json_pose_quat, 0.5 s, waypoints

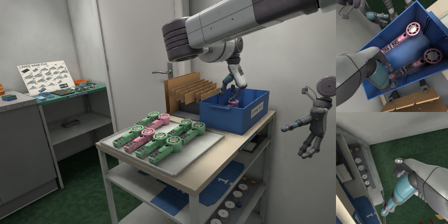R 302 -121 788, 39 72 -57, -41 -42 -81, 119, tips 21 -14 152, 30 130 154, 6 130 155. L 645 -105 932, 55 3 -84, 79 31 53, 17, tips 21 -32 153, 23 -85 155, 9 -54 92. Base. Camera -59 763 1237, 78 -53 -33, -58 -81 -7
{"right": {"position": [0.302, -0.121, 0.788], "rotation": [0.455, -0.840, 0.286, -0.075], "gripper": 0.119, "thumb": [0.021, -0.014, 0.152], "index": [0.030, 0.130, 0.154], "middle": [0.006, 0.130, 0.155]}, "left": {"position": [0.645, -0.105, 0.932], "rotation": [0.222, 0.561, 0.777, 0.181], "gripper": 0.017, "thumb": [0.021, -0.032, 0.153], "index": [0.023, -0.085, 0.155], "middle": [0.009, -0.054, 0.092]}, "base": [0.000, 0.000, 0.000]}

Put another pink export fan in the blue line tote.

{"right": {"position": [0.302, -0.120, 0.789]}, "left": {"position": [0.647, 0.003, 0.996], "rotation": [0.178, 0.568, 0.790, 0.148], "index": [0.022, -0.085, 0.155]}}
